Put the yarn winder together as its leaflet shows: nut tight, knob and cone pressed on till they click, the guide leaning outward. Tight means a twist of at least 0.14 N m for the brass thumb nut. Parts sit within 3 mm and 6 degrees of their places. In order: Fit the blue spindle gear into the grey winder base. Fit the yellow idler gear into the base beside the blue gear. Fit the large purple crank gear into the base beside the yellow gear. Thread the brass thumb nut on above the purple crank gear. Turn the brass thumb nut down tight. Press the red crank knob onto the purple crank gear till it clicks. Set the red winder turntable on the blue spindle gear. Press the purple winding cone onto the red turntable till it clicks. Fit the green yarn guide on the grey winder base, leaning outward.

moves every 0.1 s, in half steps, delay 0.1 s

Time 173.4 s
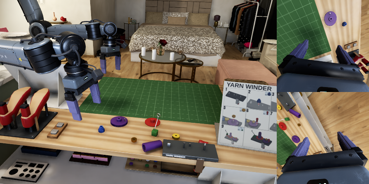C526 R459594407514599505457510410094e373549428 L464605529501599489437492422094e374556543

hold
R495502504499498498500 L501496502
R490508510 L502488506502500496500
R477518523498494494500 L505474514504498492500
R464526535497488490500 L506458521504498489500
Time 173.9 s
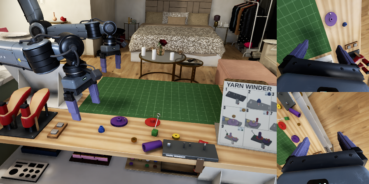C526 R457596409517599504459510409094e369552429 L465602530504599490438495422094e374556545

R451536548495484486500 L509442528506498485500
R444542555493482485500 L513430533509498483500
R439546559495480484500 L513422537510498480500
R439546562495480484461 L515418539511496479500
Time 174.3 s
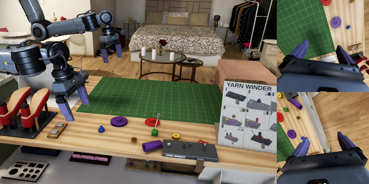C526 R445605421527596502473510404094e348558422 L468587537518598497439509421094e373557554

R437546563494480482500e398494396 L516418538511496479500
R438548564494480482500 L518416539510498477500
R436548564495478484500 L515416539509498478500
R436546564497478482500e465462408 L515416539510496480500
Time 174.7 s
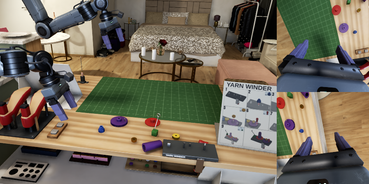C526 R431615436538592502489507401061e330554399 L471568546535594505444525421094e375555565

R437546563495480481500e481466429 L515416539511496479500
R436546561494480482500e495474451 L515418539511498479500
R441542555495482484500e501486474 L514426535508498481500
R450536546493484485500e501496494 L512436529508498484500
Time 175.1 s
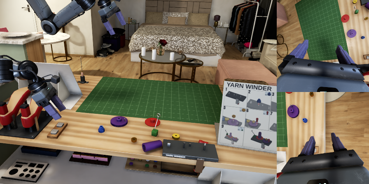C526 R419624449548588505504504400055e328549389 L474552553547587512450538422094e377552574

R461526535496488488500 L509454521506498488500
R475516524497492492500 L505472514504498492500
R490508510 L502486506
L502494503
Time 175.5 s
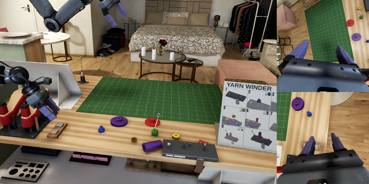C526 R412629456554584506512500401055e328549389 L476543557554582516455545423094e380549580

Le500504493
R500500500
hold
hold
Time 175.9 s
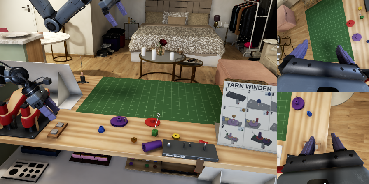C526 R412629456554584506512500401055e328549389 L476543558554583516455545423094e380550579

hold
hold
B501497505
B502493512
B502489520
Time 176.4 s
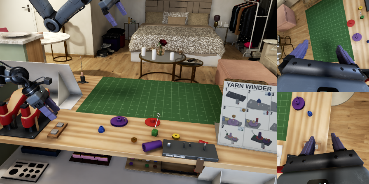C526 R412629456554584507513500401055e330549388 L475543559554583517456545422094e379550579

B503485528
B505480535
B507476542
B508472549
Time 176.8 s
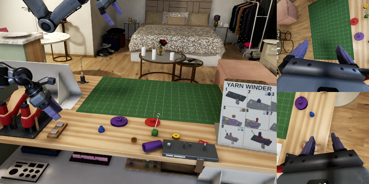C526 R417629456553584513524500403055e342549380 L468543565552583522464545418094e370550574

B508469555
B509466560
B510464565
B511461570
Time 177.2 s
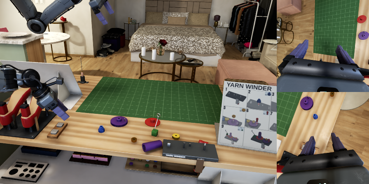C526 R425630457550584522541500409055e365549369 L455543574547583531480545413094e357550565

B512459574
B513458576
B513456579
B513455580
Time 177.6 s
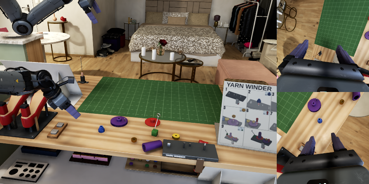C526 R434629461543584533561500421055e397549361 L436543582538582542501545411094e343550550

B513455581
B514455581
B514456580
B513457578
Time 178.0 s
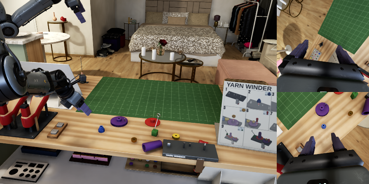C526 R443629467533584543579500439055e432549361 L415543585527583550523545414094e333550531

B512458576
B512459573
B511461569
B510464565
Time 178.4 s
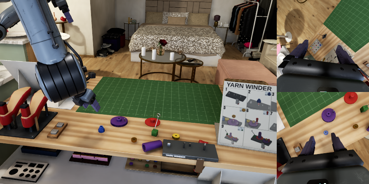C526 R450629475523584549591500458055e463549369 L396543583515583555542545421094e328550512

B509467560
B508470554
B507474548
B506477541
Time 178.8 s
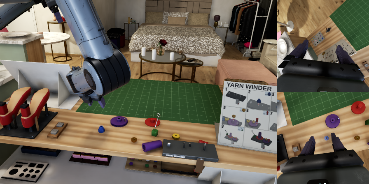C526 R453629482514584552597500475055e484549380 L382543578505583556555545430094e327550497

B505481534
B504485526
B502490518
B501494511
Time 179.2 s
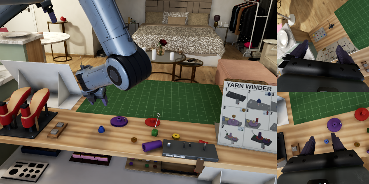C526 R455629485510584553599500483055e494549386 L375543576500582557561545435094e327550490

hold
R500500500
hold
hold
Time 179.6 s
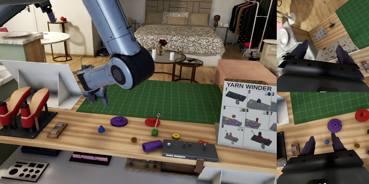C526 R454629485509584554599500484055e495549386 L374543575500583556561545435094e327550489

hold
R500502500 L500502500
R500510500e500512500 L500510500e500512500
R500526500e500526500 L500526500e500526500
R500540500e498538501 L500540500e499538498
R500550500e497542502 L500550500e498542494
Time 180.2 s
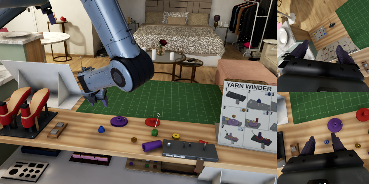C526 R455634485509584553599500484055e495554387 L374547575500583556562545435094e327555489

R500548500e498542501 L500548500e499542496
R500540500e500540500 L500540500e500540500
R500538500e500540500 L500538500e500540500
R500540500e500540500 L500540500e500540500
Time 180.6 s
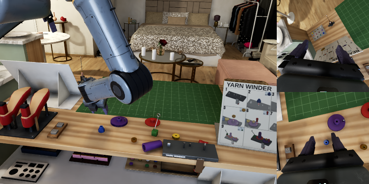C526 R455644485509584554599500484055e494564387 L374557575500583556561545435094e327564488

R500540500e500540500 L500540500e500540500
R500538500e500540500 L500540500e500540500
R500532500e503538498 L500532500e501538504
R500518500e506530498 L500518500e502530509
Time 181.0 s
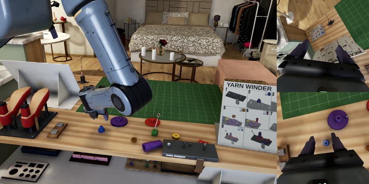C526 R454653485509584554599500484055e495572387 L374566575500583556561545435094e327573489

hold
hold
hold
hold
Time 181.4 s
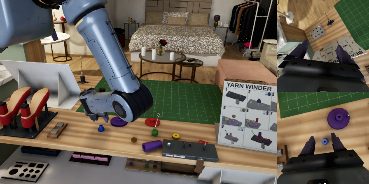C526 R455654485509584554599500484055e495574387 L374567575500582557561545435094e327574489

hold
R498496507
R495492516
R493496528500498500500
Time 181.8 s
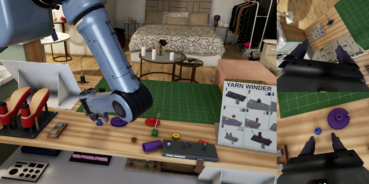C526 R454653486509584553599500484055e495575388 L374567575500583556561545435094e327575489

R493502530
R494506522500498500500
R495508514
R499506506
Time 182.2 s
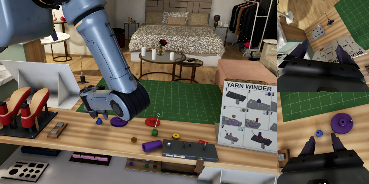C526 R453654492508584554599500485055e493576391 L374567575500583556561545435094e327574489

hold
hold
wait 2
R497496510
R493490520
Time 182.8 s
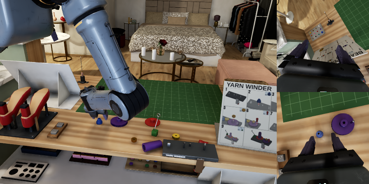C526 R453654492508584554599500485055e492576392 L374567575500583556561545435094e327575489

R490492533501498502500 L500500500
R489498536
R493504528
R495508516
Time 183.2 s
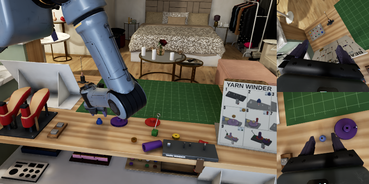C526 R451653499507584554599500486055e491577396 L374567575500583556561545435094e327575489

R498508507
hold
hold
hold
hold
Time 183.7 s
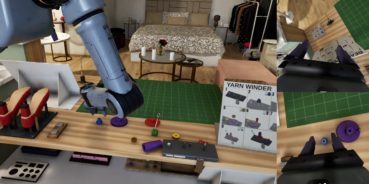C526 R450654501507584554599500486055e489578398 L374567575500583556561545435094e327575489

R500508500
R500520500
R498534501
R500542500
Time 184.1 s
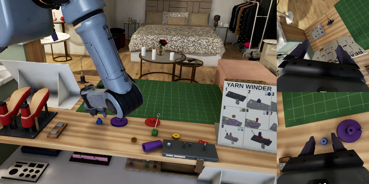C526 R450659501507584554599500486055e488579399 L374567575500583556562545435094e327575489

R500534500
R499522498499500498460
R499512498499500498460
R500506500500500500460
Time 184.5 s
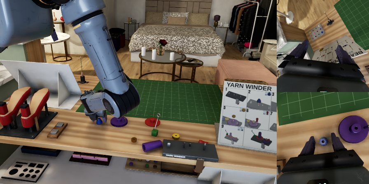C526 R450664501508584554599500486055e486580401 L374567575500583556561545435094e327575489

hold
R500500500500502500460
R500500500500500500463
hold
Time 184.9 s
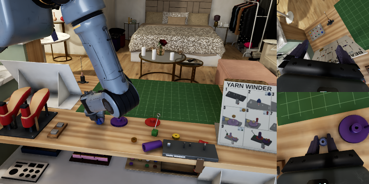C526 R450665501508584554599500486028e486580401 L374567575500583556561545435094e327575489

R500500500500500500500
hold
hold
hold
R500492500e497500492
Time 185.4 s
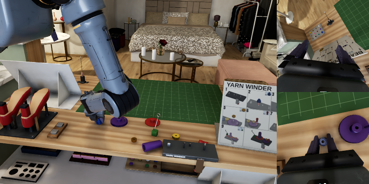C526 R450665501508584554599500486028e486580401 L374567575500583556561545435094e327575489

R502480499
R505466496500502500500
R518458494500504500500
R536458485500510500500
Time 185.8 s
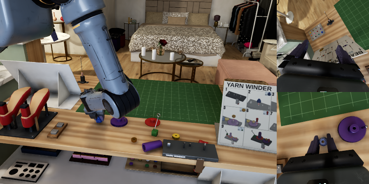C526 R451659500508584554599500485028e488578398 L374567575500583556561545435094e327574489

R555464473500516500500
R577478462500522500500
R594488456500526500500e532476450
R599492452500526500500e530474447
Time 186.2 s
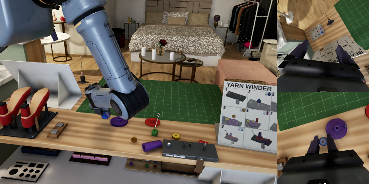C526 R465652493515584552596500472028e496574388 L374567575500583556561545435094e327574489

R598492450500526500500e531472451
R601490451499528498500e530470454
R601490451499528498500e527468457
R601490451502528499500
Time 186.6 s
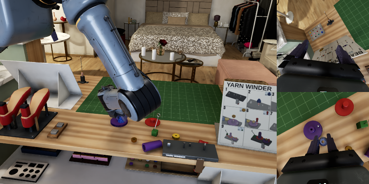C526 R487650482526584547588500452028e502567377 L374567575500583556561545435094e327574489

R601490451502528499500
R600488449500528500500
R598488450500528500500
R598490450500528500500e515470466
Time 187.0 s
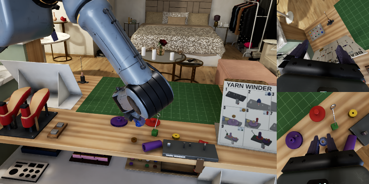C526 R509648470536584541575500434028e508558369 L374567575500583556562545435094e327574489

R598494450500528500500e510474470
R595498450499528498500e510476477
R594502451499528498500e507482482
R592510452498528501500e500490487
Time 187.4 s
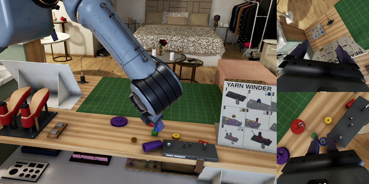C526 R531647459544584533560500420028e510553363 L374567575500583556561545435094e327575489

R586514455500528500500
R577514459500524500500
R565512466500520500500
R547508476500516500500
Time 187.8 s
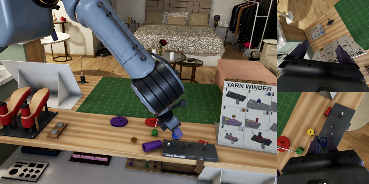C526 R549649449549584523543500410028e510553362 L374567575500583556562545435094e327574489

R527506487500510500500
R511502494
R503500498
hold
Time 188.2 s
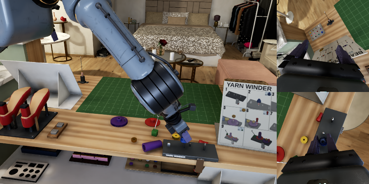C526 R554651446550584520537500407028e510553362 L374567575500583556561545435094e327574489

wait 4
R500502500
R500504500499500498500
R500506500
R500508500
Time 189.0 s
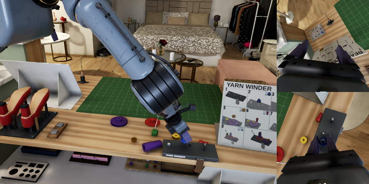C526 R554651446551584520537500407028e510553363 L374567575500583556561545435094e327574489

R500508500
R500508500
R500510500
R500510500
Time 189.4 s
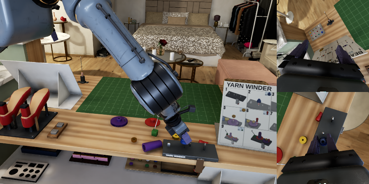C526 R554653446551584520537499407028e509554364 L374567575500583556561545435094e327574489

R497510500
R500510500
R500512500
R500510500
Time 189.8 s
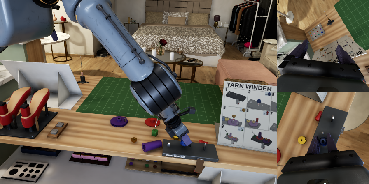C526 R555655446551584520537500407028e509555365 L374567575500583556561545435094e327574489

R498508501
R500508500
R500510500
R500510500
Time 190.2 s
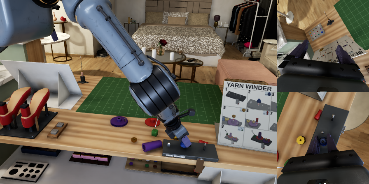C526 R555657446551584520537499407028e508556366 L374567575500583556561545435094e327574489

R498510501
R498510501
R500510500
R500510500
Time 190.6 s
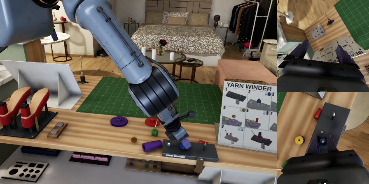C526 R555660446551584520537499407028e508558367 L374567575500583556561545435094e327574489

R500506500500500500511
R500500500
hold
hold
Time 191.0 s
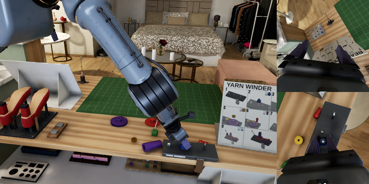C526 R555660446551584520537500407033e508558367 L374567575500583556561545435094e327574489

R500500500
hold
hold
R497490500
R497478500500500500521
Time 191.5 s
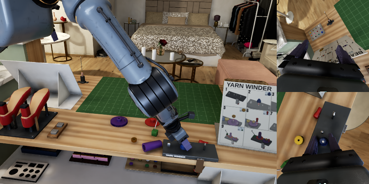C526 R554659446551584520537500407039e508557366 L374567575500583556561545435094e327574489

R500460500
R502448506500498500500
R497450520500494500500
R492464539500490500500
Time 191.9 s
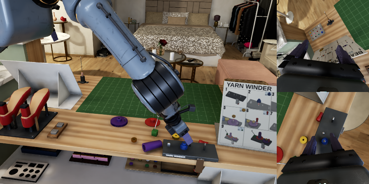C526 R554649448551584521539500408059e511552363 L375567575500583556562545435094e327574489

R486494564500484500500
R483520583500478500500
R480536583500476500500
R484538568500478500500
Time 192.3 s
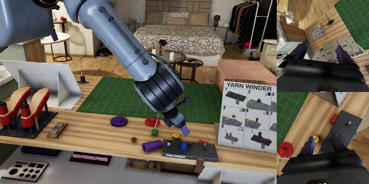C526 R551652464547584528552499415060e511558373 L374567575500582557561545435094e327574489

R488532544500484500500
R494522525501490502500
R497512510501494502500
hold
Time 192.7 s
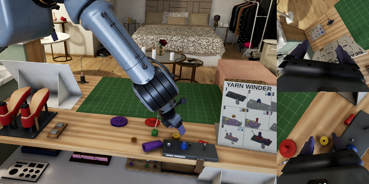C526 R549657471544584533560500420060e510561379 L374567575500582557561545435094e327574489

hold
hold
hold
R500506500
R503516500
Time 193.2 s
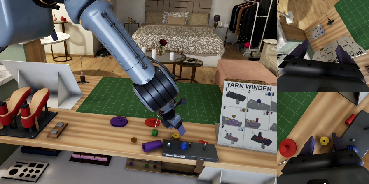C526 R549658471544584533560500420060e510561379 L374567575500583556562545435094e327574489

R503526500e486516511
R503532500
R498526501
R500514500500502500460
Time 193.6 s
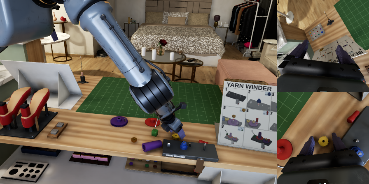C526 R550664471544584533560500420060e508564382 L374567575500583556561545435094e327574489

R500508500500500500460
R500506500500500500460
R502502499500500500460
R500500500500500500462
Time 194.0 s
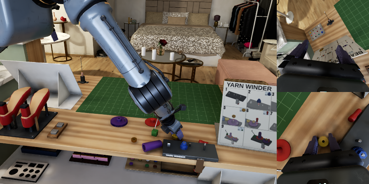C526 R550665471544584533560500420033e507565383 L374567575500583556561545435094e327574489

hold
hold
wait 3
R500492500
R502484499
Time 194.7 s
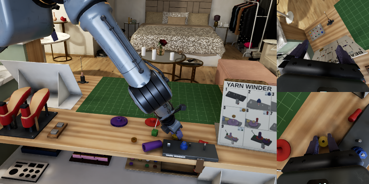C526 R550665471544584533560500420032e508565382 L374567575500583556561545435094e327574489

R504470495
R506460491500504500500
R516456475500508500500
R524458459498512501500
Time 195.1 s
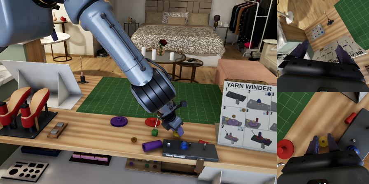C526 R551658469544584532558500419032e510561377 L374567575500583556561545435094e327574489

R535470443500518500500
R542484433500524500500
R536500435500524500500
R530508447500520500500e491498482
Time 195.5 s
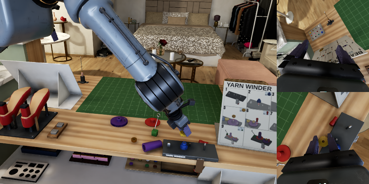C526 R558652456548584525545500411032e512555369 L374567575500583556561545435094e327574489

R521512464500514500500
R513512480499508498500
R506508491
hold
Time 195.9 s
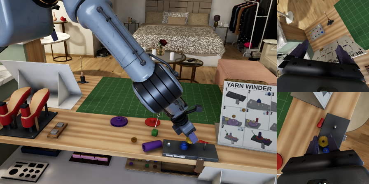C526 R562654449551584520537500407032e511556368 L374567575500583556562545435094e327574489

hold
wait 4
R500502500
R498506501501500502500
R498510501
